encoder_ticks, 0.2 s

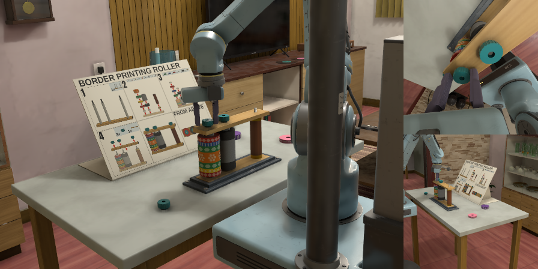R joints 64 29 79 133 -55 57 -119, 392 -8 175, 0 0 -100, -56 -83 0, 35. Torso joints 498. Base. Camera -436 779 489, 71 -64 -30, -68 -73 -5
2776,2382,2949,3562,1423,2695,696,35,498,0,0,2048

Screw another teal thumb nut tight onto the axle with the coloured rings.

2779,2431,2979,3551,1359,2741,454,35,498,0,0,2048
